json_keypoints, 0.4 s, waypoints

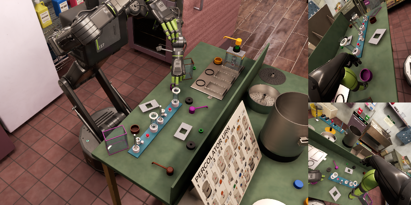R 423 54 448, 0 0 -100, 100 0 0, 96, tips 15 -12 123, 21 106 124, 4 106 125, -13 107 122, -28 104 102. L 387 192 52, 0 0 -100, -65 76 0, 62, tips 15 -9 124, 24 -85 126, 6 -85 125, -10 -40 66, -22 -39 60. Base. Camera 1033 -721 1066, -45 52 -73, 76 65 -1
{"right": {"points": [423.3, 53.9, 568.2, 365.1, 53.7, 448.3, 481.1, 53.7, 448.1], "thumb": [14.9, -12.0, 123.1], "index": [21.1, 105.6, 124.2], "middle": [3.9, 106.3, 125.3], "ring": [-12.6, 106.7, 121.6], "little": [-28.2, 104.3, 102.2]}, "left": {"points": [387.1, 192.3, 171.7, 360.8, 223.1, 51.6, 413.8, 161.0, 51.8], "thumb": [15.0, -8.6, 124.5], "index": [23.8, -85.2, 125.5], "middle": [5.8, -85.2, 125.4], "ring": [-10.0, -40.0, 66.0], "little": [-21.5, -39.3, 59.6]}, "base": [0.0, 0.0, 0.000]}

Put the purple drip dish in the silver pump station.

{"right": {"points": [423.1, 53.9, 568.2, 365.0, 53.7, 448.2, 481.0, 53.8, 448.2]}, "left": {"points": [386.2, 192.9, 149.7, 363.8, 220.0, 29.3, 411.7, 164.8, 30.2], "thumb": [15.0, -16.6, 124.5], "index": [23.8, -81.3, 125.5], "middle": [5.8, -81.3, 125.4], "ring": [-10.0, -40.0, 64.7], "little": [-21.0, -39.6, 59.1]}, "base": [0.0, -0.2, 0.000]}
